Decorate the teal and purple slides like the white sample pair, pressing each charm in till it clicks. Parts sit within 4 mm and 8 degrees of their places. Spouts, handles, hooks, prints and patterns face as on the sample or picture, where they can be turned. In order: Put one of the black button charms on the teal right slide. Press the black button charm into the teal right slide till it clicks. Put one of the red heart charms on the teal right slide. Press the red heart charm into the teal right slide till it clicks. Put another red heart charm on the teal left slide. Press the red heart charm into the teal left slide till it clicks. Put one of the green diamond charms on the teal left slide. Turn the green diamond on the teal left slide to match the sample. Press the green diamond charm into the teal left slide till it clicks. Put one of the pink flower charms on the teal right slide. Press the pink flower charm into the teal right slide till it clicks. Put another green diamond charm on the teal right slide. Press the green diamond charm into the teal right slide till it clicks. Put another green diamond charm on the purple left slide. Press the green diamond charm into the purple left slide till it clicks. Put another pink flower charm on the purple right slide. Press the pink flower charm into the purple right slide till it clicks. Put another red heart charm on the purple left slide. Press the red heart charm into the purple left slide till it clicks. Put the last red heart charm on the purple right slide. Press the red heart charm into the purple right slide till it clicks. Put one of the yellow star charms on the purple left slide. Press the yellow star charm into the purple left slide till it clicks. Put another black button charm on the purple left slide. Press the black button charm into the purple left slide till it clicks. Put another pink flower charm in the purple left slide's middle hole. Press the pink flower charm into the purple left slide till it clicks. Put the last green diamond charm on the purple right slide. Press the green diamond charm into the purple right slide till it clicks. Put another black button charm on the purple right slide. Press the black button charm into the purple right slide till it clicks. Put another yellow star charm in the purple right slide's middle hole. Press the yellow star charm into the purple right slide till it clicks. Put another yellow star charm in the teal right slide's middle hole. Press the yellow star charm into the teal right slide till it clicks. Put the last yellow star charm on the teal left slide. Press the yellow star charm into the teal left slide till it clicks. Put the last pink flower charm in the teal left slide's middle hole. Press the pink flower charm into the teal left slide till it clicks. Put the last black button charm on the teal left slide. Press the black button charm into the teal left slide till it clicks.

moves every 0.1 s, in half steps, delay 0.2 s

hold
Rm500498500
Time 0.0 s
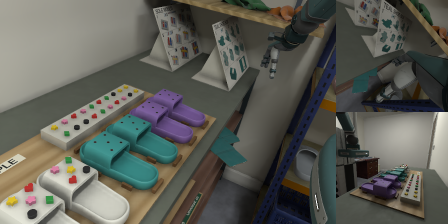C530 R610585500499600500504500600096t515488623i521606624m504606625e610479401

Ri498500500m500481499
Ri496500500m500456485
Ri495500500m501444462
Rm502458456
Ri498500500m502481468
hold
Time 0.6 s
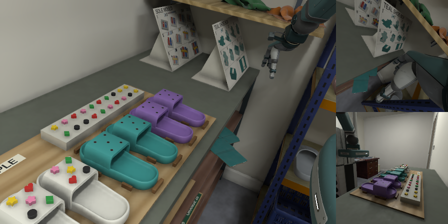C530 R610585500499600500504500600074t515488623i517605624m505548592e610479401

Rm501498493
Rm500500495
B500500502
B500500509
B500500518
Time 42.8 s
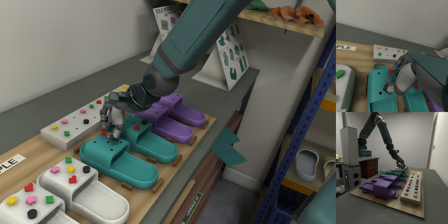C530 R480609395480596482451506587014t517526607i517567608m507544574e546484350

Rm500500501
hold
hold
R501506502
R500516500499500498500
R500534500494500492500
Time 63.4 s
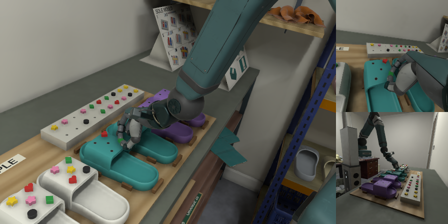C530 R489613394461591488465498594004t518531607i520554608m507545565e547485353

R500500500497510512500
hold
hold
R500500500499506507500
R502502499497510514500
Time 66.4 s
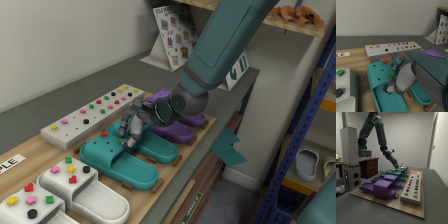C530 R490609390462591483469505595014t517527605i517567607m507543574e549481349

R500500496500496496500
hold
hold
hold
hold
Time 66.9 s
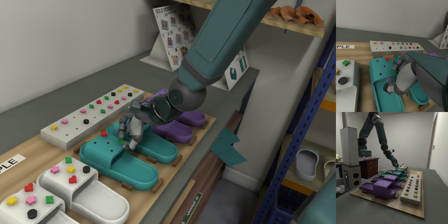C530 R490609388469593481463507593013t517527606i517567607m507543574e550480348

hold
R499506498
R499516498499500498500
R498534501492500491500
R500546500487498484500
R503546497489498485500i499502504
R505534491492500492500i498504506
R505502487502502504500i497508510
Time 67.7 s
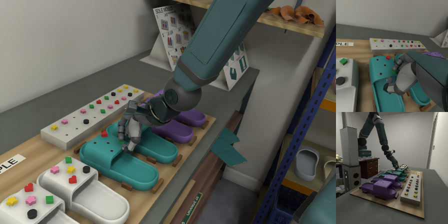C530 R490612390474594477463512592010t517527606i520561599m507543574e548483350

R502474488507502512500i496510511
R484468509508498509500i496511510
R464478537507494501500i498506504
R447490564507492495500i500499499
R438496579506494493500i501496497
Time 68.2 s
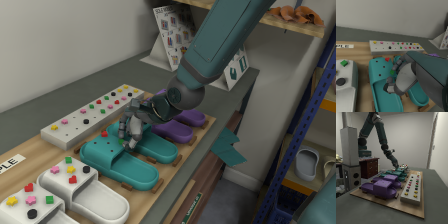C530 R488608391470594482462506592015t517527606i516570610m507543574e549481349

R435498587507494495500
R436500589507494495500
R436506589507492495500
R435510587507492495500
R435516587507492497500
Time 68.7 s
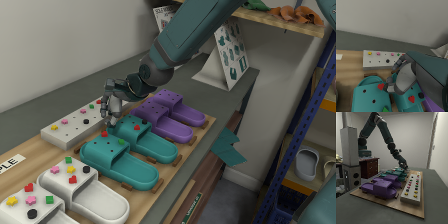C530 R472607412476596485456503590014t517527606i517567608m507543574e543492357

R439522585509492496500
R446532578509492496500
R455540563509490496500
R470542541509490496500
R485536522507490497500
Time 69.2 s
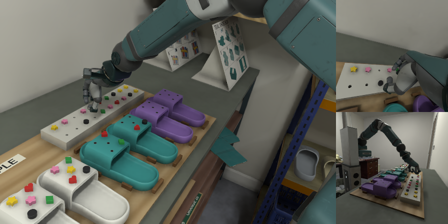C530 R457613433482598489449501586014t517527606i517567608m507543574e535514366

R495522509506494498500
hold
hold
hold
hold
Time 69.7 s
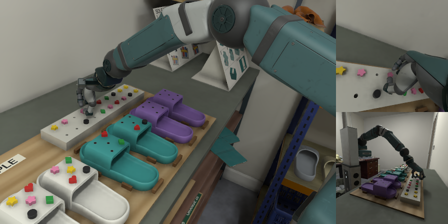C530 R454620438485599492444498583014t517527606i517567608m507543574e534521368

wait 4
R499514503t501503500i501495500
R499526503
R499522503t500503500i500495500
Rt500503500i500495500
R500504500i501495500
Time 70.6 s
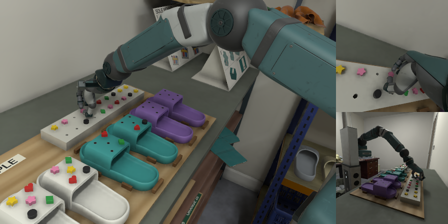C530 R454622438485599492444498583010t518529606i518563608m507543574e533524369

R500502500t500499500i501495500
Rt500500499i500499499
R500502500t500502499i500497498m500500498
Rt500503499i500498498m500500497
Rt500504499i501497498m500500497
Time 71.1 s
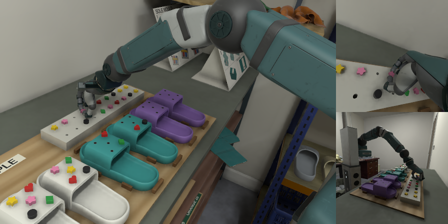C530 R454622438485599492444498583007t518529606i518559608m507543574e533524369

Rt500502500i501497499m500500497
Rt500501500m500500497
R500492500i500497499m500500497
R500484500
R504468498
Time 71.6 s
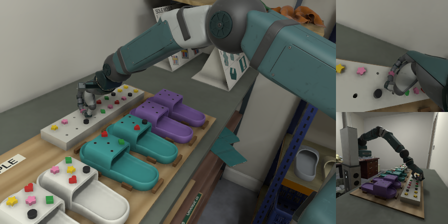C530 R454622438485599492444498583005t518532606i519560608m507544569e534523369

R510456493502498499500
R528444484501498497500
R549442472
R568452462501500497500
R579468455
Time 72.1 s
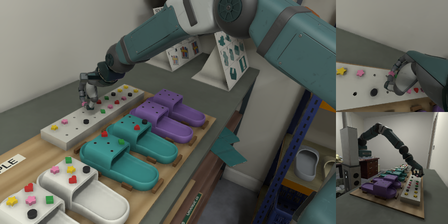C530 R458612436486599493444498583005t518532606i518560608m507544568e537509366

R582484453501502497500
R582494453i501496498
R579502455t500501499m500501499
R569504459500500496500t500502499m500501498
R553506471
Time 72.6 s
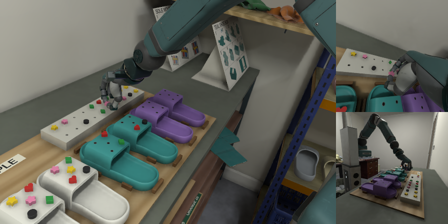C530 R478606424487599495445497583005t518531606i518560608m507544567e547491360

R537506480m500500498
R519504489t499501499
Rt499500499i500497499m500500501
hold
Rm500500502
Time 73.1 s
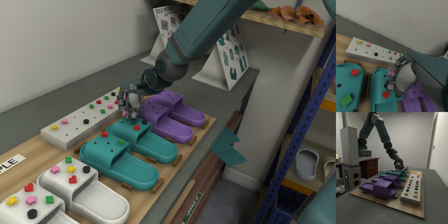C530 R488607418489599495445498583005t518532606i518560608m507544565e550487358

hold
hold
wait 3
R493510494
R485518491
R488518492
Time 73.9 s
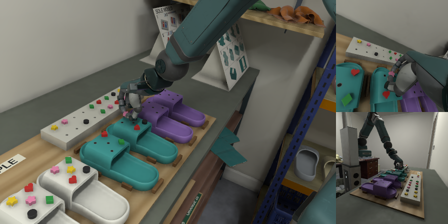C530 R488608418489599495445498583006t518531606i518560608m507544567e549488358

R495514498501500502500
R500514500
R500514500
R500508500
hold
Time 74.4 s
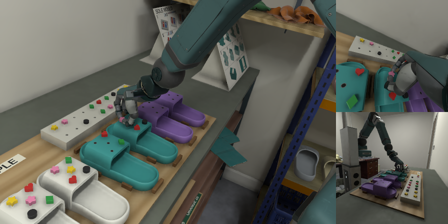C530 R486612417488599495444498583006t518531606i518560608m507544567e547490360

hold
hold
hold
Ri500498499
Ri500499500
